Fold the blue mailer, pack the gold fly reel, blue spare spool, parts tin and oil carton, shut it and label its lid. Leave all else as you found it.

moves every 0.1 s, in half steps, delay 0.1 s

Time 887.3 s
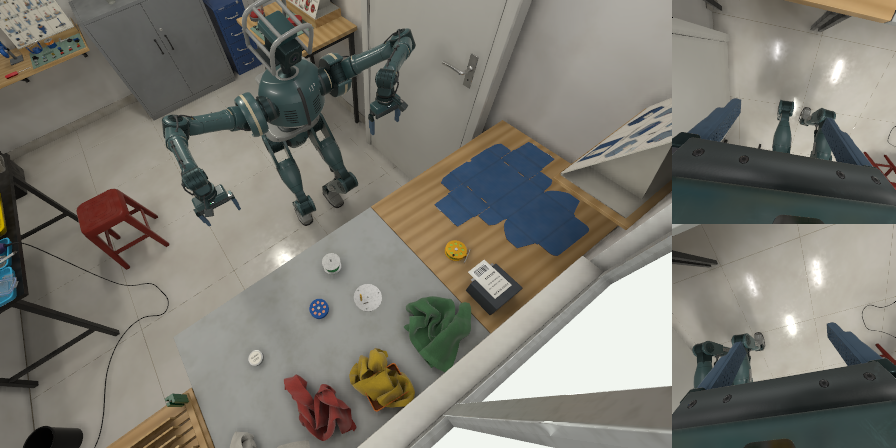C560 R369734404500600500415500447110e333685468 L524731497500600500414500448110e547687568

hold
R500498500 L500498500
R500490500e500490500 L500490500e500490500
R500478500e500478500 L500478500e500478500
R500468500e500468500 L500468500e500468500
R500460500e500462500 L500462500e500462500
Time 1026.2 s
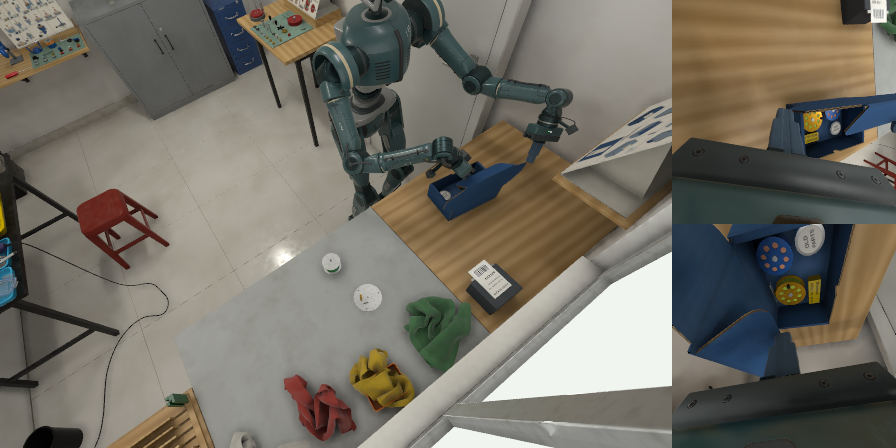C560 R592729430557581514457515589000e495716439 L649735440477586454406469487000e614705521

R431472487479498505500
R440492454471498508500
R447502440467498508500
R447502437464498510500
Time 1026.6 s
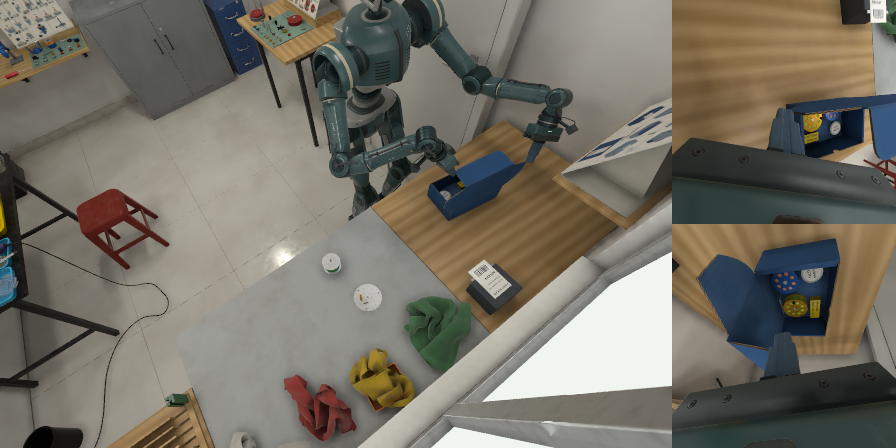C560 R577724425553585499456529585000e483714435 L649735440477586454406469487000e614705521

R448500438462500509500
R451500439464500508510
R453502438467498508507
R457502437468498507516
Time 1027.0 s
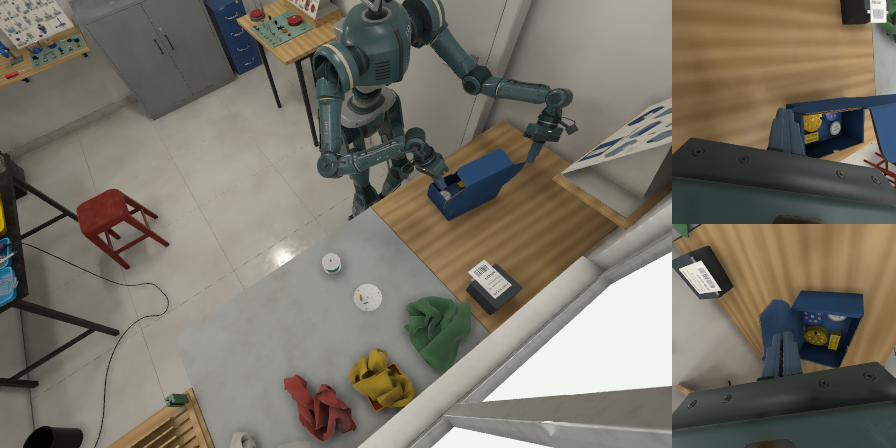C560 R566724411548584476453548574005e473711433 L649735440478586454406469487000e614705521

R475504449477500506500
R495504460485500503526
R507504468
R512506475498500501523e510492493
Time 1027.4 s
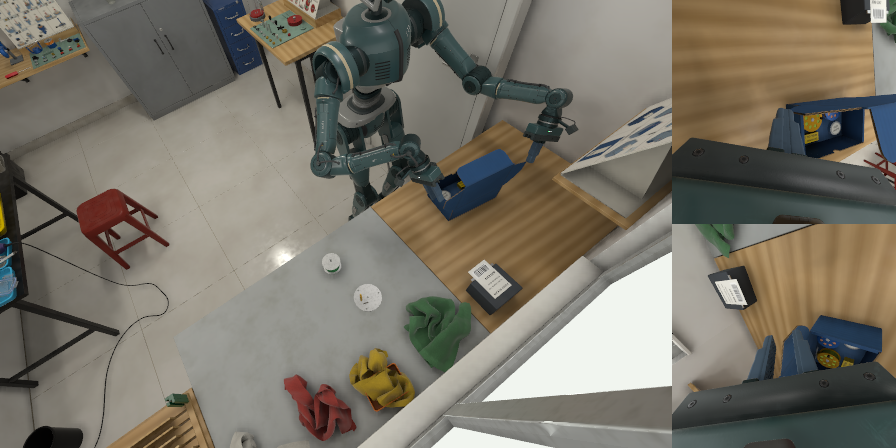C560 R562725401546581463451557566029e467709432 L649735440478586454406469487000e614705521

R514504478
R514504478498500501520
R515506480
R516504482499502498520
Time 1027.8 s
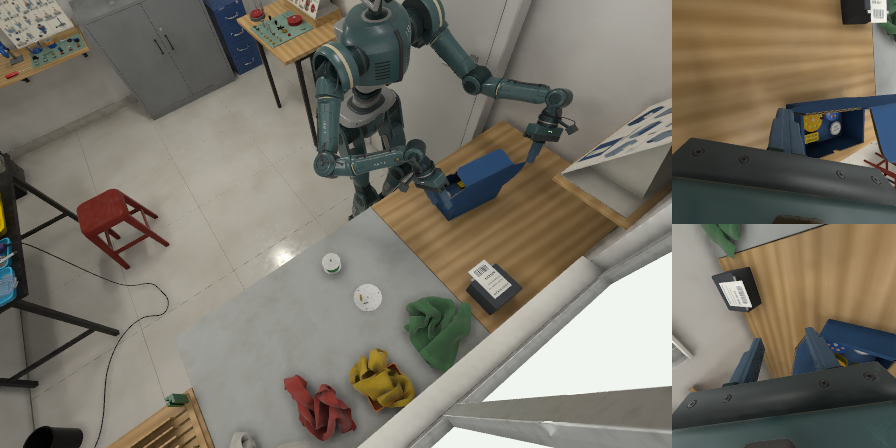C560 R565726396545581463450557565060e470708431 L649735440478586454406469487000e614705521

R515504480
R515504480500500500521
R516504482
R515504483
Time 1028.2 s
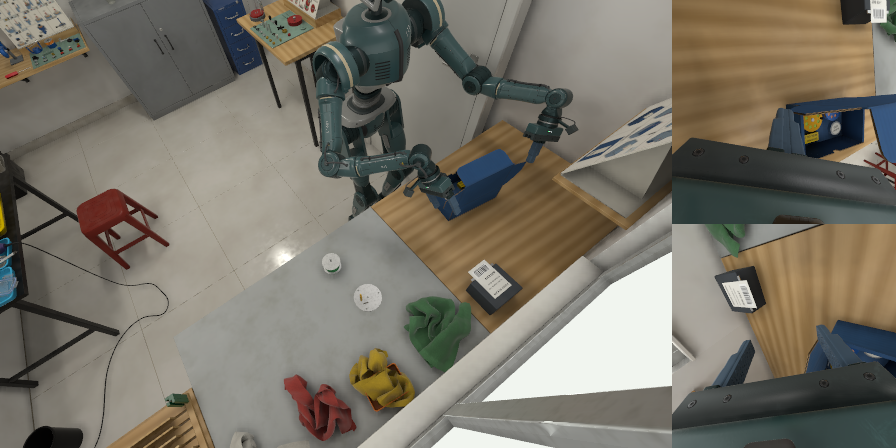C560 R569727391545581463451557566089e474708431 L649735440478586454406469487000e614705521

R508504487
hold
hold
hold
R511498502 L495498489
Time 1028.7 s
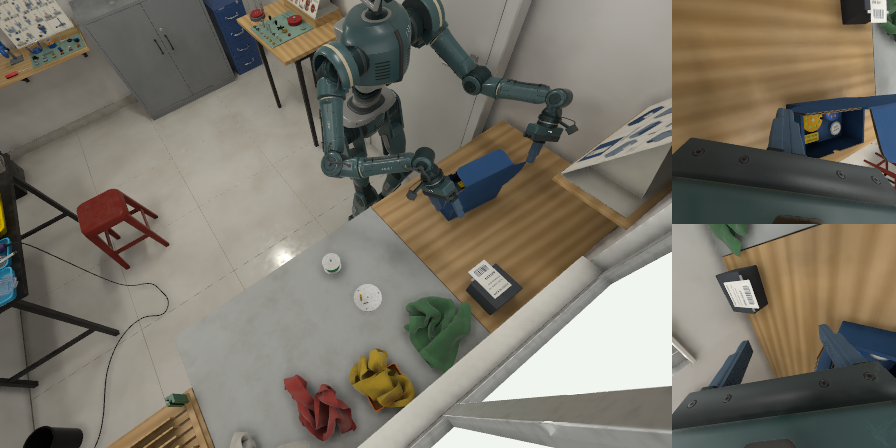C560 R570728389545581463451557566090e477707430 L649735440478586454406469487000e614705521

R523498501 L489496481
R521500505 L484496484
R513500513 L485498496
R502500518 L486500507
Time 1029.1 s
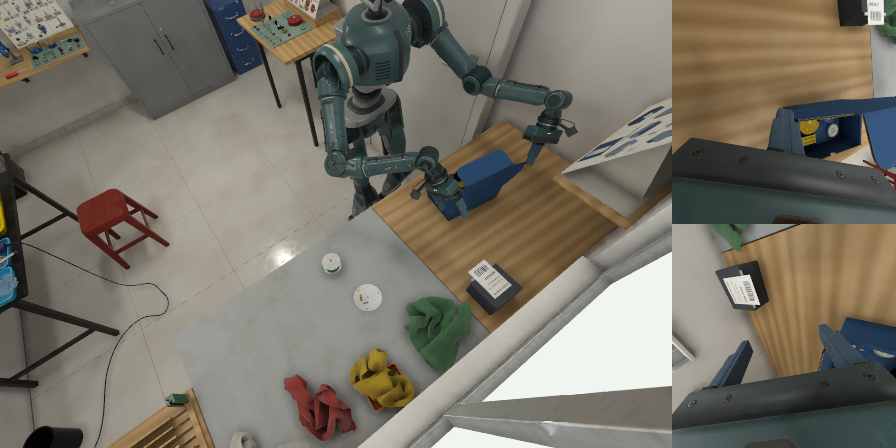C560 R574727389545581463451557566090e480707430 L647735438478586454406469487000e613704520

R495500521 L485500517
R495500528 L480500524500496500500
R495498532 L475500527500492500500
R499498537 L470500528498486501500
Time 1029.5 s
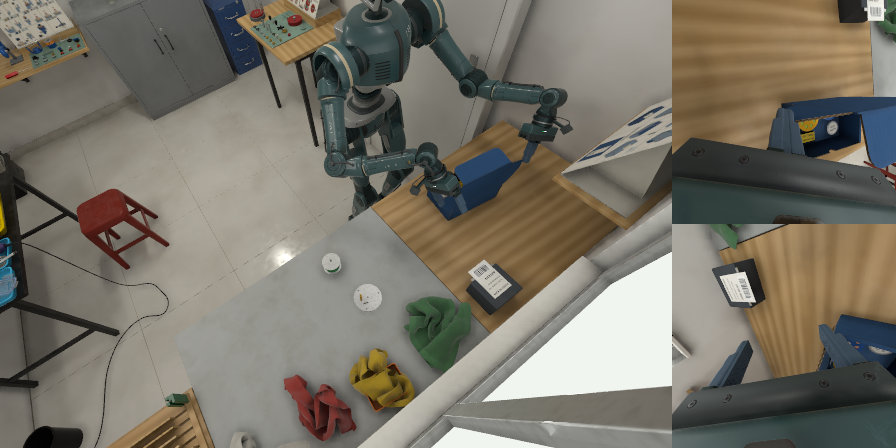C560 R573727394544581462451557565090e479708431 L644735441479586454406470486000e611710523

R504498541 L465500524499482503500
R510498539e501504502 L461500517499484503500
R513498537 L460500513499488503500
R516500535502498499500 L460502508499492503500e467526505
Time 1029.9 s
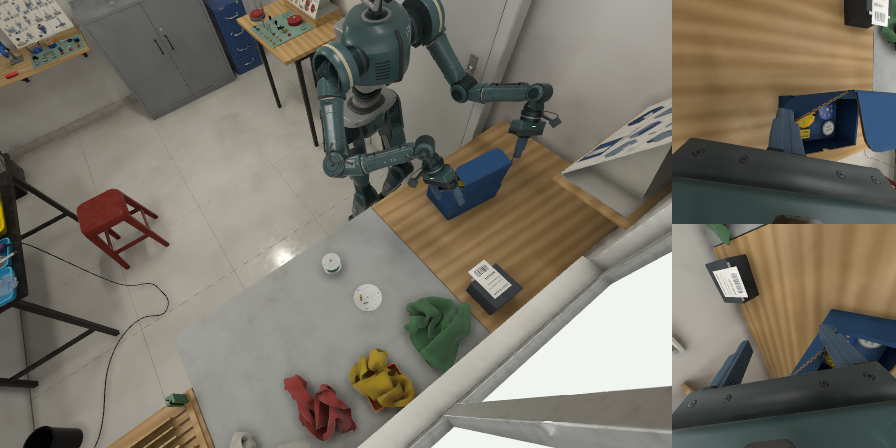C560 R573727401544581462450557565090e478710432 L638734447485586451408470474000e606719528

R524500535502494499500 L459504504e470520501
R530500533501486497500 L460504498e474516501
R534500532501478497500 L459504494
R536500528502474499500 L460502488
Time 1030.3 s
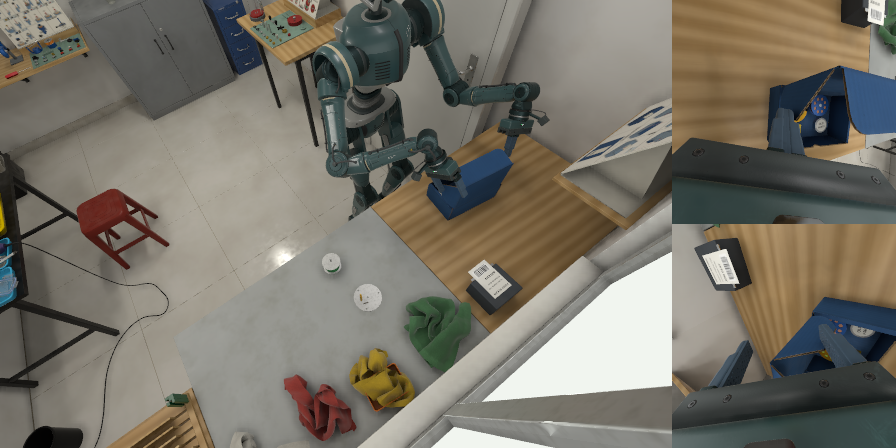C560 R577727409547581465447557562090e481710432 L630734448486586450410469471000e599724529

R537502526502476499491 L464502486
R521504517502486499500 L479502490
R502504511499496498491 L492502498
R492508513499500498500 L494508509
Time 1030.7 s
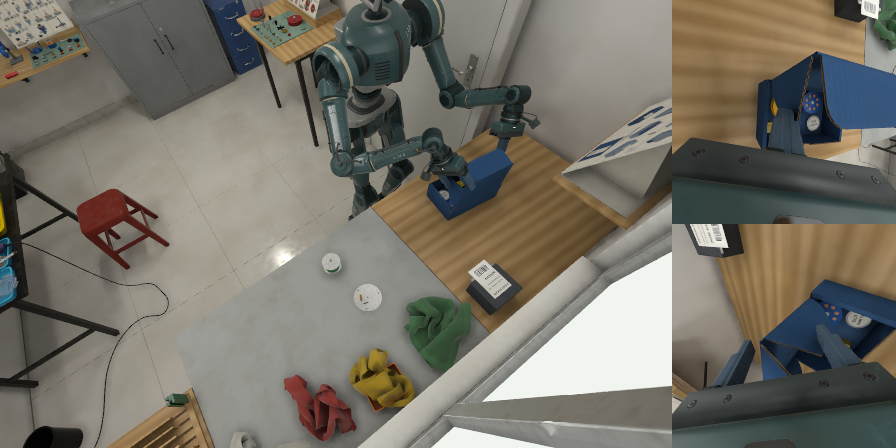C560 R583727414552581474437557553081e484710433 L623734446486586450410468471000e596725528

R487516521500500500495 L490516517
R485526527 L486524526
R483534531502500499493 L486528529
R483540531 L486532526
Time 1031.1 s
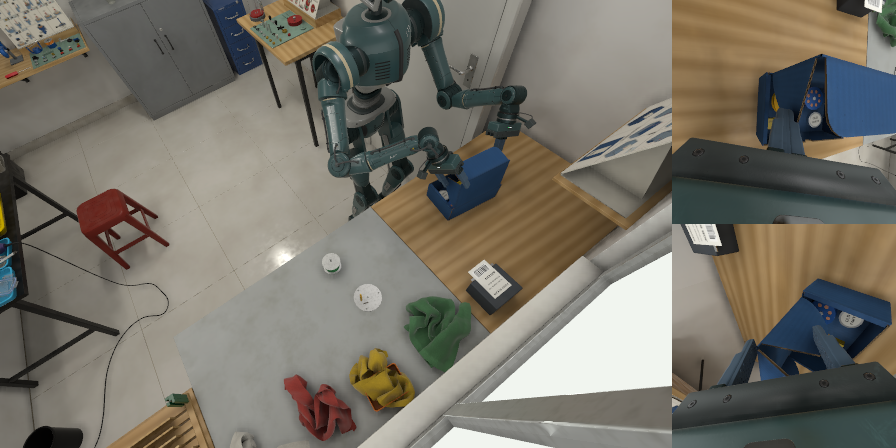C560 R581730418552581473438558553075e481713434 L621737450486586450410468471000e594728531

R483544531501500502496 L487534523
R485546527e482514512 L490540521
R489546522e483512511 L491540518
R492544517e485514513 L491540516
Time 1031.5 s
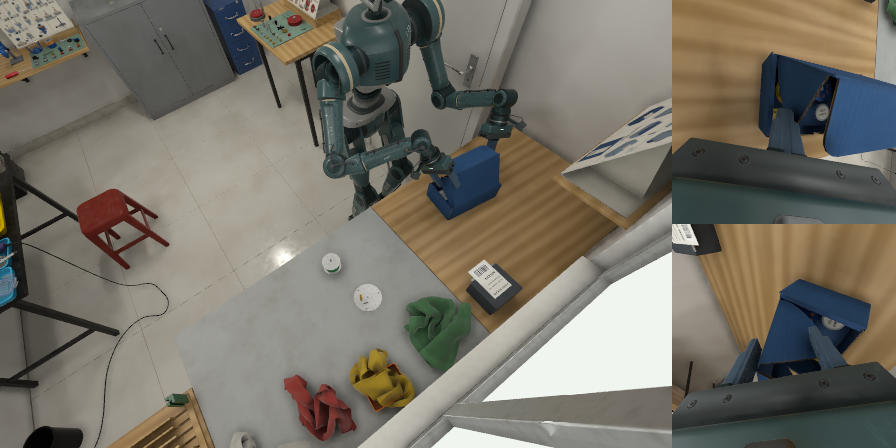C560 R577739424552581473438558553065e476717437 L619745456486586450410468471000e590733538

R493540515501498502500 L495540513502502499500
R493528507503486505500 L504528509
R493514500506476508512 L516512509500500500500
R488504501512482518500 L528496512
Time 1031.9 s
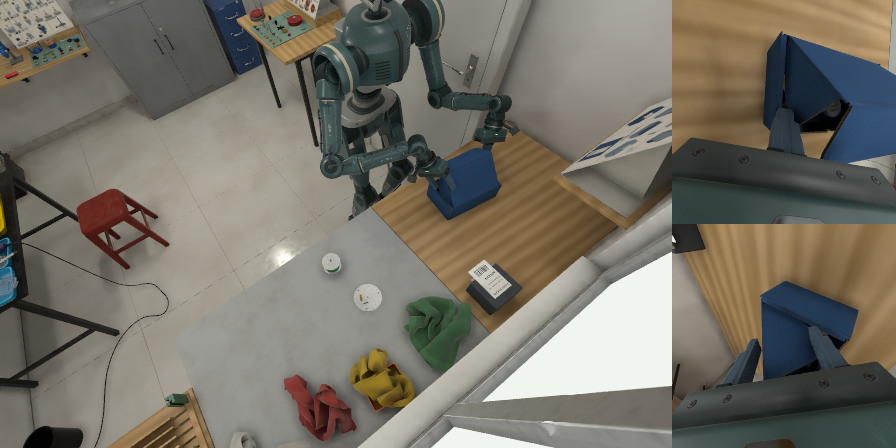C560 R576746427553581476435557550066e473718439 L618753459486586451409469472000e588736542

R487496506518492526520 L540486516
R488492508520498530500 L546476514
R490490510521500531515 L544470511
R487492509521500531500 L526478506
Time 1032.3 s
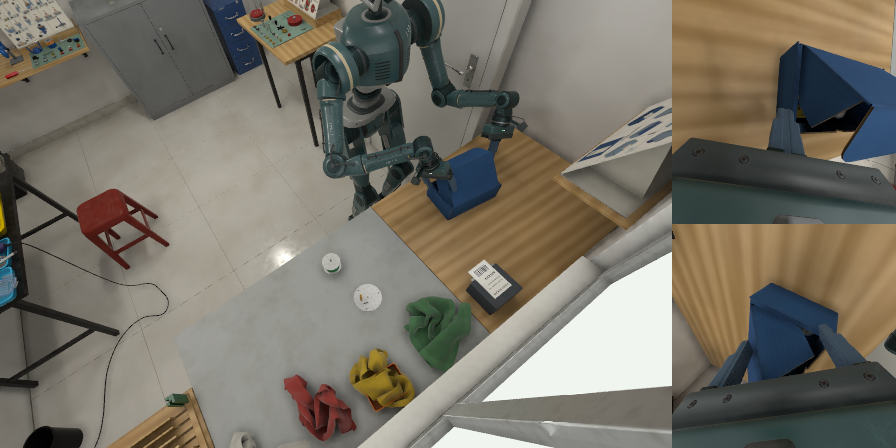C560 R573746428540591490423539550091e478715435 L626750461486586451409469471000e593735543

R487490509520500530506
R490490507520502530500
R498490504522506529500
R502490503522508529500e554472494
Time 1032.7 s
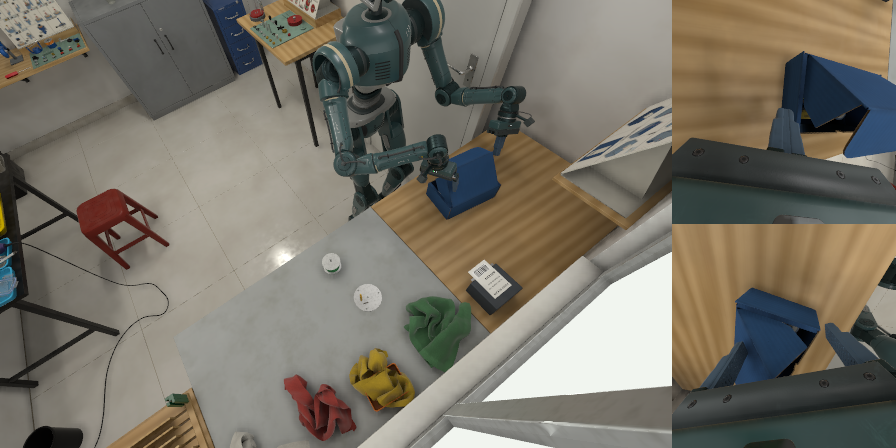C560 R571743430518598505417513555106e488711433 L629747462486586451409469471000e595733542

R503488505522506529503e552464491
R503486505519506528500e552458491
R505486504519508528500e552456494
R508486504521510527500e552458498
